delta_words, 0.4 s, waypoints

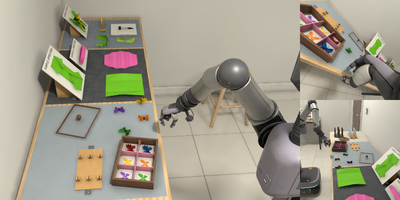R 100 894 959, 0 100 1, -96 -1 29, 11, tips 13 23 104, 13 56 105, 6 37 62, -8 34 55. Base. Camera 982, 2 62 78, 100 -3 0

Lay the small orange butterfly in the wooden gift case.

R left 42 away 53 tipaway 2 cw 26 tipleft 9 open 1t500500500i500500500m500500499r500500500 B500500500
